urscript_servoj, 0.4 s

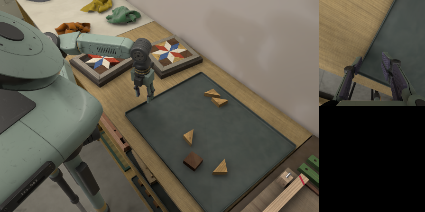R joints -65 110 69 131 62 92 -78, 549 -38 85, 0 1 -100, 13 -99 -1, 50. Torso joints 610. Base. Camera -35 -512 882, 54 36 -76, 55 -83 -1
servoj([-1.1278, 1.9203, 1.2063, 2.2821, 1.0740, 1.6116, -1.3618])
rq_move(148)
set_torso([0.610])
set_base([0.000, 0.000, 0.0000])

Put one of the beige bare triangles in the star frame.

servoj([-0.7952, 1.9278, 1.2308, 2.2512, 1.0789, 1.5989, -1.7624])
set_base([0.000, 0.000, -0.0002])
